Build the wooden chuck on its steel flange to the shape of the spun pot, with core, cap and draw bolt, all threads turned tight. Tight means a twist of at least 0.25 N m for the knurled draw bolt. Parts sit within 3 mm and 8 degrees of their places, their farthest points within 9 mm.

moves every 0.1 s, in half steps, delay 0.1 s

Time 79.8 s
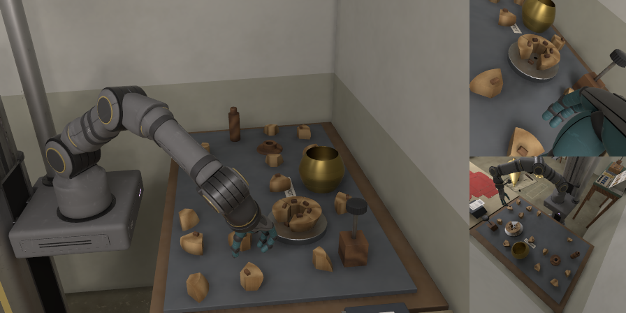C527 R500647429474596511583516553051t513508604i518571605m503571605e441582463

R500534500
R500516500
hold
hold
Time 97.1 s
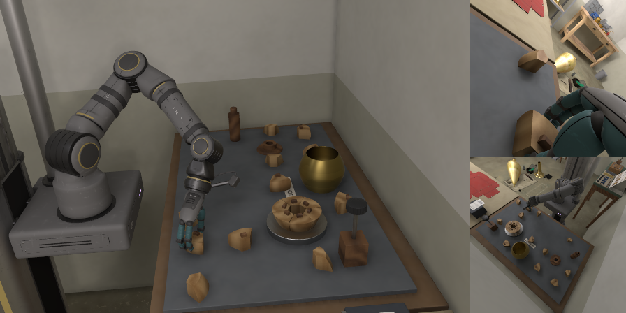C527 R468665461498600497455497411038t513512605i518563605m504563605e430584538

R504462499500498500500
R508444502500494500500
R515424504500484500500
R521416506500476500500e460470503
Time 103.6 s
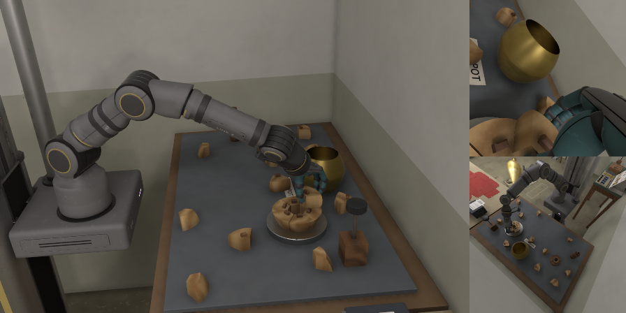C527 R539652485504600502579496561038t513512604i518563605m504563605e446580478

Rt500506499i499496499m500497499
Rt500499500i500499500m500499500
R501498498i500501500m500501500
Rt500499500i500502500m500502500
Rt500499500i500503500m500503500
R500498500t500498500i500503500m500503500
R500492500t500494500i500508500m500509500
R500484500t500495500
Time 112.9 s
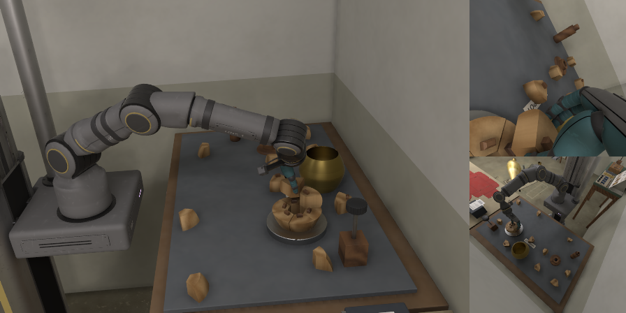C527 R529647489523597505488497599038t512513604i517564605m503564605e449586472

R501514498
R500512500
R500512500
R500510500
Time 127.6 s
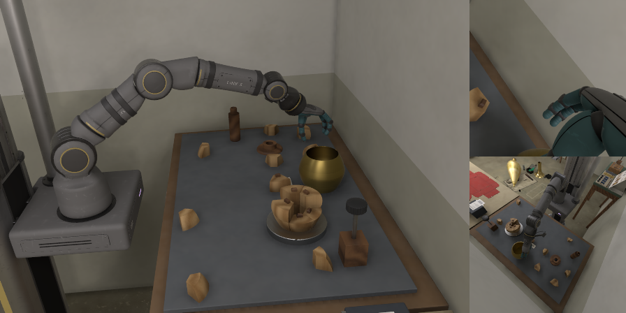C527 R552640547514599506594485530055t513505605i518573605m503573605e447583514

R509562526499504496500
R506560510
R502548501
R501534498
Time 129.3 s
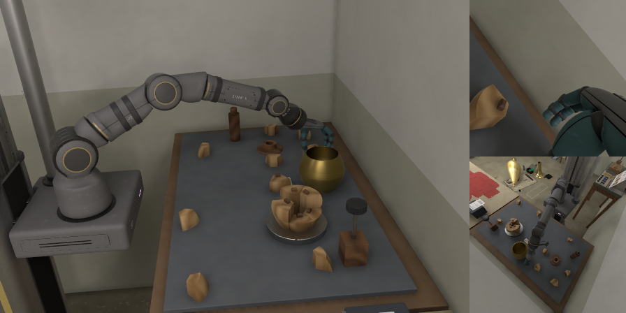C527 R555654554517599504595483527055t513505605i518573605m503573605e450592519

B501534500
B501548500
B501558501
B502564501
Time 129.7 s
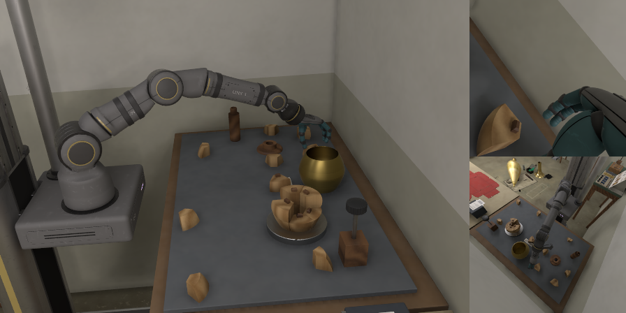C527 R555654562517599505595483527055t513505605i518573605m503573605e450592531

B502567501
B502566500
B502562500
B502554500
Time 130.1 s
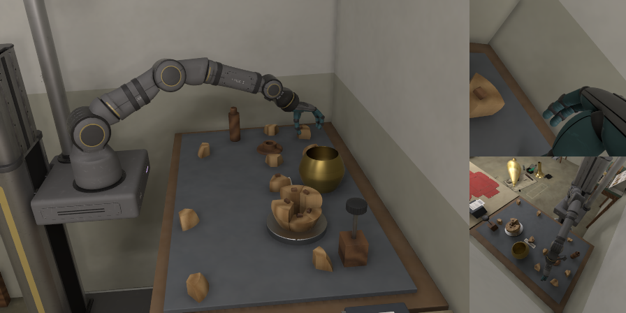C527 R554654592517599504595483528055t513505605i518573605m503573605e449592557

B501544500
R499498496 B500531500
B500516500
hold
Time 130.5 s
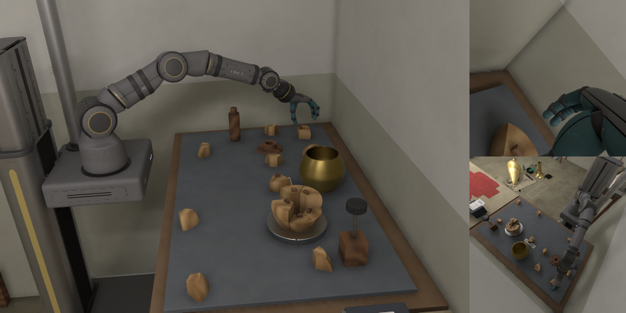C527 R553654611517599504595483528055t513505605i518573605m503573605e449592576

hold
hold
hold
hold
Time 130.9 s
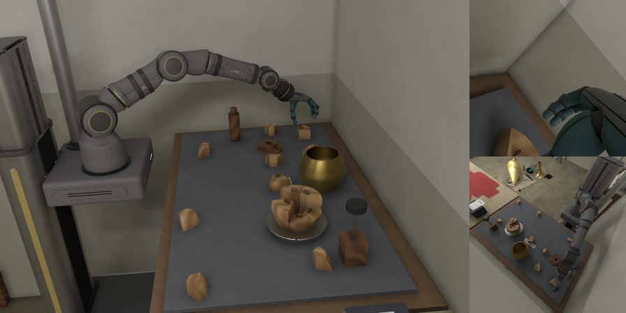C527 R553654611517599504595483528055t513505605i518573605m503573605e449592577

hold
R497514495
R496530491
R496540491
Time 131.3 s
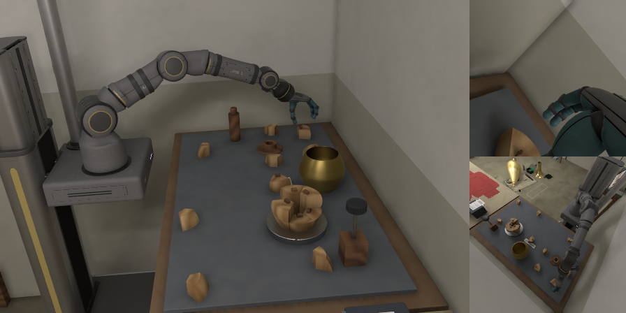C527 R553654611517598504595483528055t513505605i518573605m503573605e449592577

R500540494
R501532498
R500528500t500503500i500498500m500497500
R498520499t500505500i500495500m500495500
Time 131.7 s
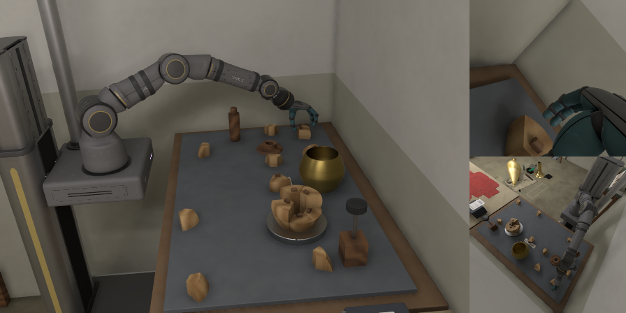C527 R553661610517599504595483528055t513505605i518573605m503573605e450594577

R498514499m500495500
Rt500504500i500495500m500495500
R501502498t500504500i500495500m500495500
Rt500504500i500495500m500495500
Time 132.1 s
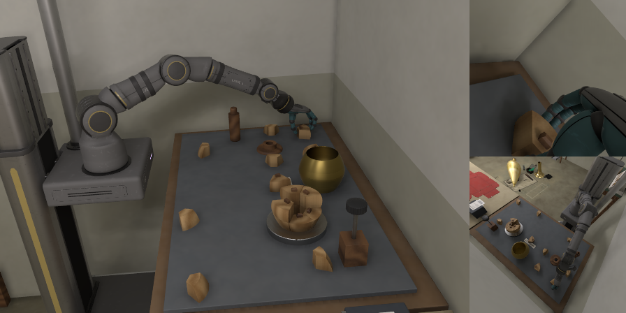C527 R553664610517599504595483528044t513510605i518568605m503567605e450595577

Rt500504500i500495500m500495500
Rt500499500i500495500m500495500
Rt500503500i500498500m500499500
Rt500508499i500497499m500499499
Rt501514498i500495499m500499499
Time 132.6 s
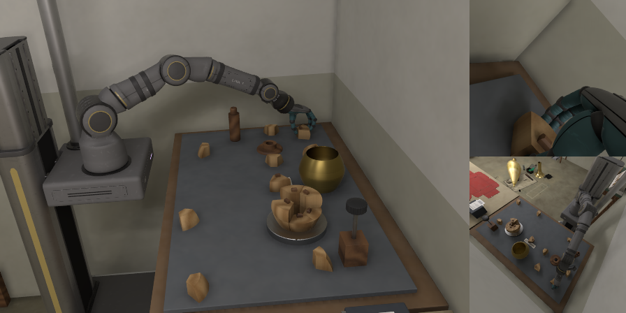C527 R553664610517599504595483528039t513511605i518563606m503562606e450595577

Rm500497499
Ri499492499m500495499
hold
hold
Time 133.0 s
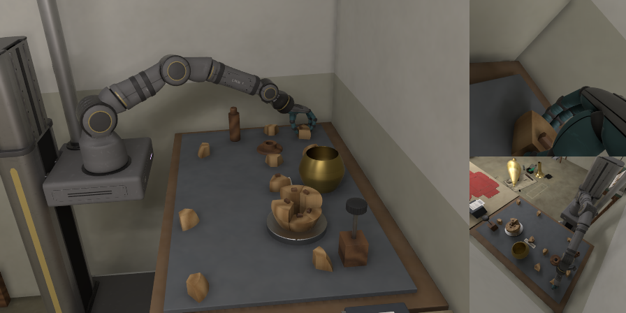C527 R553664610517599504595483528037t513514604i518564605m503563605e450595577

R500490500
R501480498
R500458492
R497440480500502500500
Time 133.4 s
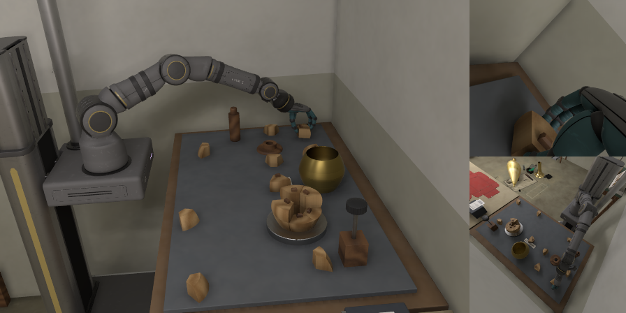C527 R553662610517599504595483528037t513513604i517563605m503563605e450595577

R496416462500506500500
R494402440500510500500
R494396417500512500500
R492402398500514500500
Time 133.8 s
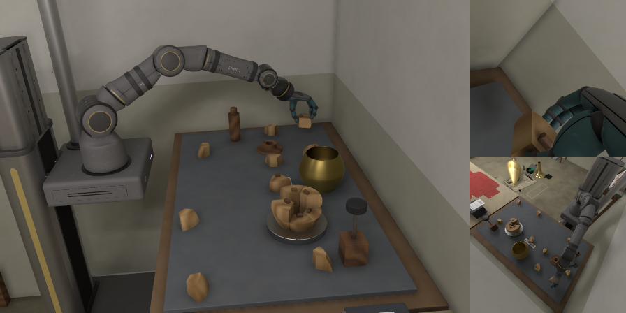C527 R552651605517598504595483525037t513513604i517563605m503563605e447587574

R492418383500516500500
R491436373500518500500
R488458366499518502500
R489474362499520502500
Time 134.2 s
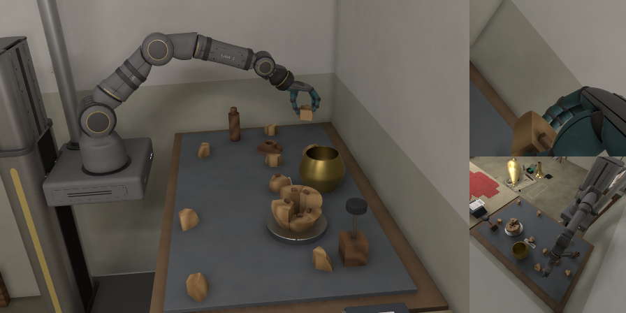C527 R551636587518598503597482516037t513513604i517563605m503563605e442577567

R490486360500520500500t499512499
R490494360500520500500
R488498359500520500500
R488500359500520500500
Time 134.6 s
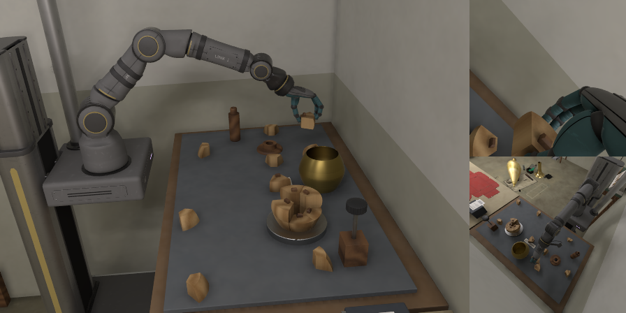C527 R549633561517598501598483504037t512513605i517563605m503563605e439572559

R490500360498520499500
R490500360498520499500
R489500362499520502500
R489498362500520500500t502512498i500493499
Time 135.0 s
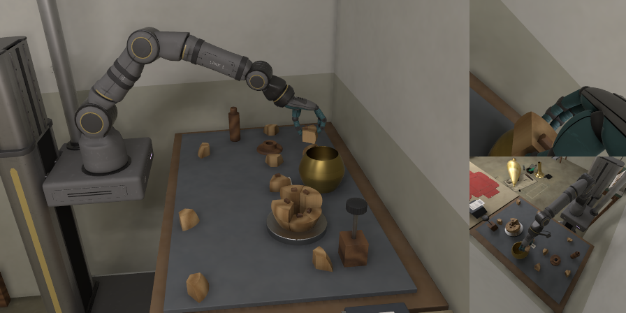C527 R547633537518598498598482493037t512513605i517563605m503563605e438570551

R489498362500520500500
R490500360500520500500
R488500359500520500500
R488500359500520500500
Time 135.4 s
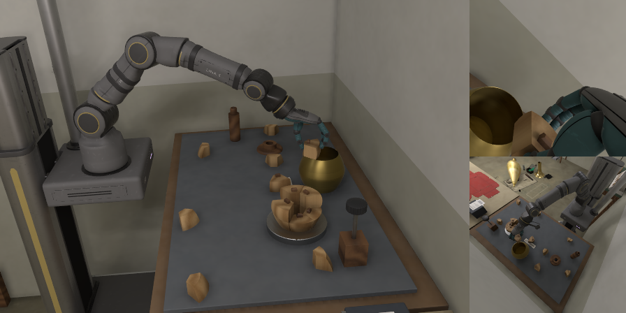C527 R545633516517598496597483482037t513513605i518563606m503563605e439572543

R489498362498520499500
R489498364498520499500
R490498374498518499500
R490502389500516500500
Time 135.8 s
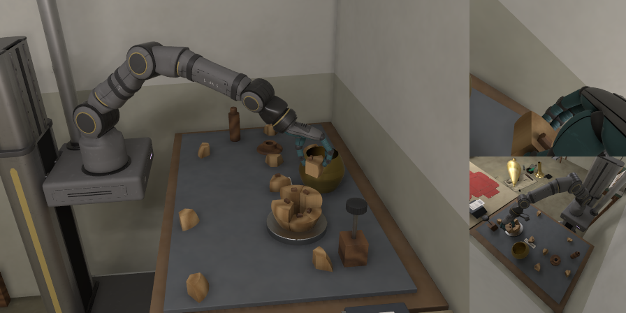C527 R543633490516598494594483470037t513513605i518563606m503563605e441576534

R494510413500512500500
R495518436500508500500
R498524462500506500500
R499522481
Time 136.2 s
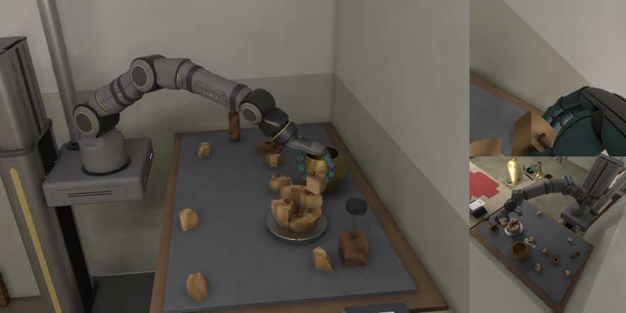C527 R542635476516599493592483464037t513513605i518563606m503563605e443583527

R500516494
hold
hold
hold
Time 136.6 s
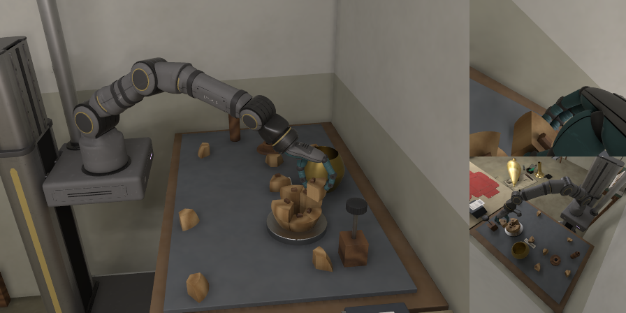C527 R542638474516599493591483462037t513513605i518563606m503563605e444584526

hold
hold
hold
R501500502
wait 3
R498508499502498499500
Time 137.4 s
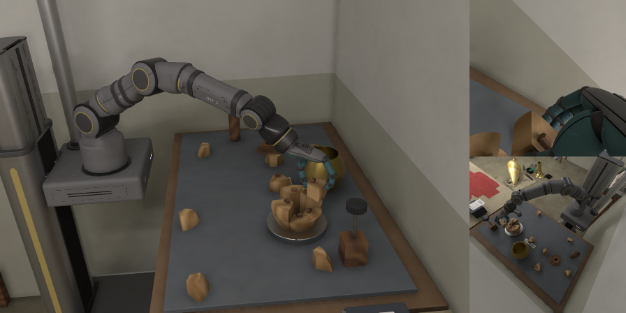C527 R542638474516599493591483462037t513513605i518563606m503563605e444584526

R498516499
R496526501502498499500
R495528503
R493530502
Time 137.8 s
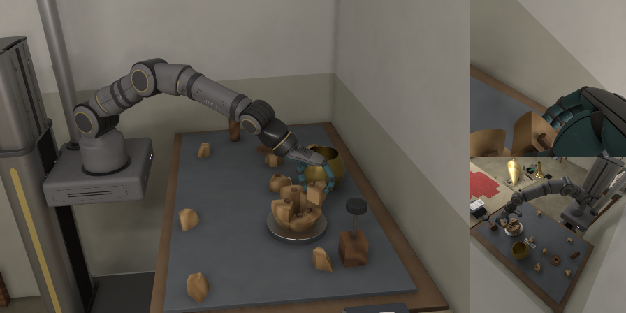C527 R541641474516598494591483463037t513513605i518563606m503563605e444585525

R493528502
R493526502
R495522503
R498518501
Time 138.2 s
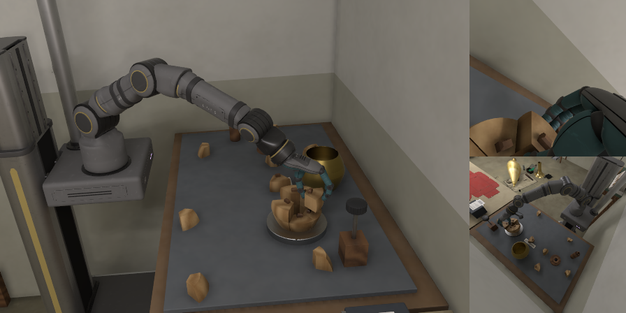C527 R540646474516598494591483463037t513513605i518563606m503563605e443584525

R499516502
R500514500
R500512500
R500512500
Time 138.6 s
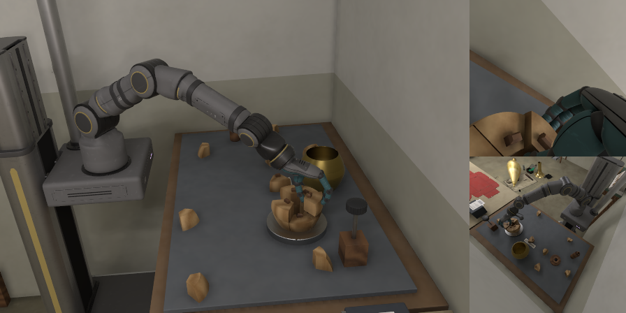C527 R540648475516598494591483463037t513513605i518563606m503563605e444585524

R500510500
R500512500t500512498
R500510500
hold
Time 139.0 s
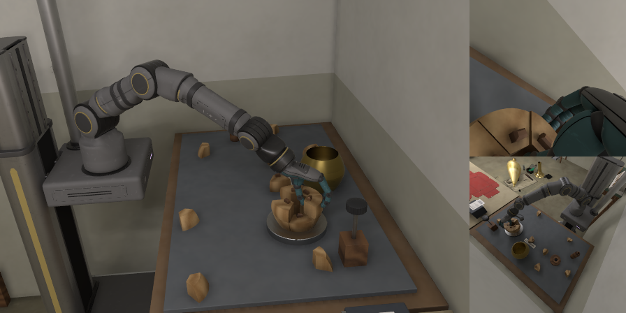C527 R540651475516598494591483463037t513513605i518563606m503563605e444586524

R500502500
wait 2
Rt500506499i500496499m500498499
R500500500t499500500i500499500m500499500
Rt500499500i500501500m500501500
Rt500499500i500502500m500502500
Rt500498500i500502500m500503500
R500498500t500497500i500503500m500503500
R500492500t500493500i500508500m500508500
R500482500t500495500i500507500
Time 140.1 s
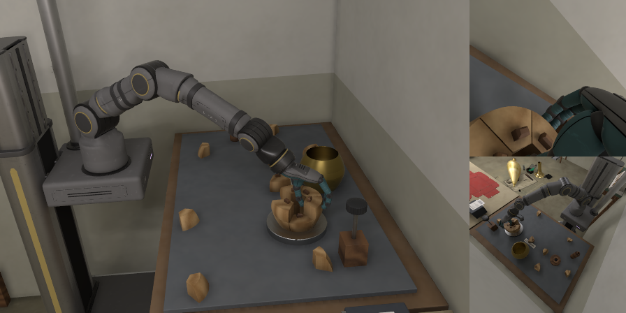C527 R540651475516598494591483463042t512511605i518566605m503566605e444586524

R500464500
R499448502
R498438508502504501500
R495440517502508501500
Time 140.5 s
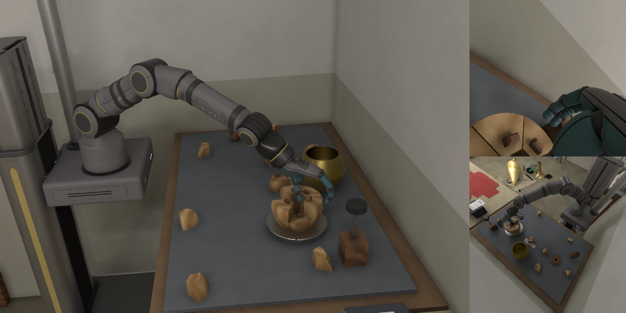C527 R540648475516598494591483463054t512506605i518573606m503573605e443584524

R491454533506516502500
R485470546506524500500e496462563
R480486563510534501500
R475494574511540499500
